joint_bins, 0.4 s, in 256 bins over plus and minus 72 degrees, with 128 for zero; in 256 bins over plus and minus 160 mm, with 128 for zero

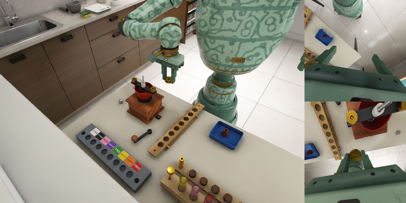R joints 5 60 -14 143 110 -133 -47, 271 -302 166, 1 0 -100, -53 -85 -1, 34. L joints 102 48 -90 126 135 -113 115, 362 181 308, 0 1 -100, 0 100 1, 110. Torso joints 409. Base. Camera 917 -271 654, -71 -12 -70, -13 99 -4

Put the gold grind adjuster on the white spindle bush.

124 139 162 116 160 118 50 56 128 128 128 128 128 128 128 255 128 128 128 128
